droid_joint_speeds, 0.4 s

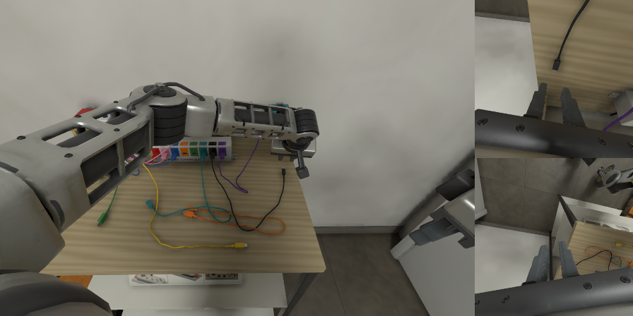R joints 84 54 -79 122 88 -87 16, 392 -167 194, 11 14 -98, -78 63 0, 19. L joints 80 15 -99 67 55 -69 81, 617 100 73, 47 15 -87, -31 95 0, 25. Torso joints 465. Base. Head 25 42. Camera 116 35 505, 67 31 -67, 42 -91 0

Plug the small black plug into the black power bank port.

[0.00, 0.00, 0.00, 0.00, 0.00, 0.00, 0.00, 0.83, -0.22, -0.10, -0.04, -0.24, -0.15, 0.20, 0.01, 0.77, -0.002, 0.000, 0.000, 0.000, 0.00, 0.00]
